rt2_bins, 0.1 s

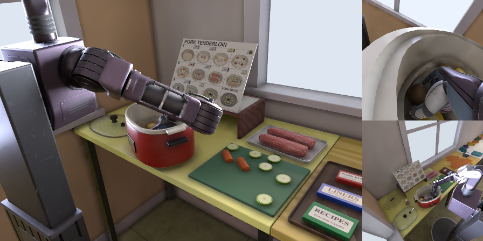R 333 -94 60, -29 -7 -95, 10 99 -10, 37, tips 13 5 104, 12 73 105, 5 37 62, -8 33 55, -18 33 50. Base. Camera -389 -758 628, 73 54 -43, 56 -82 -8

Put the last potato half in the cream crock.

0 130 127 140 129 126 124 137 128 128 128 128 128 128 128 128 128 128 128 128 128 128 128 128 128 128
